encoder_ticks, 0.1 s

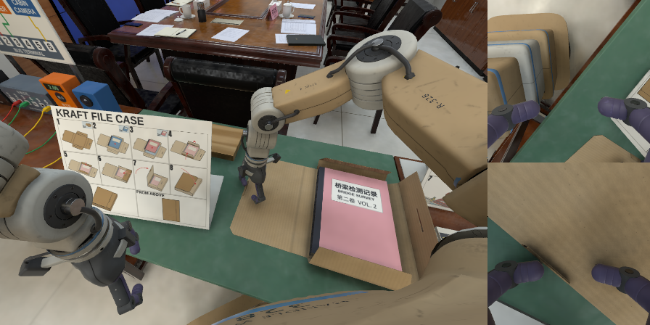R joints 95 21 -122 87 -53 7 -28, 420 -188 6, 0 11 -99, -100 -9 -1, 41, tips 0 -30 130, 0 28 131. L joints 114 10 -100 129 -70 14 29, 259 105 159, -1 -2 -100, 100 -1 -1, 52, tips 0 34 133, 0 -34 133. Torso joints 495. Base. Head -23 49. Camera 95 -31 562, 61 -26 -75, -39 -92 0
3124,2283,660,3038,1443,2124,1732,41,0,-30,130,0,28,131,3347,2164,915,3516,1248,2203,2378,52,0,34,133,0,-34,133,495,0,0,2048,1786,2601

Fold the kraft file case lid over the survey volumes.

3115,2346,672,3096,1501,2072,1714,41,0,-30,131,0,28,131,3347,2164,914,3516,1248,2203,2378,52,0,35,133,0,-34,133,495,0,0,2048,1787,2601
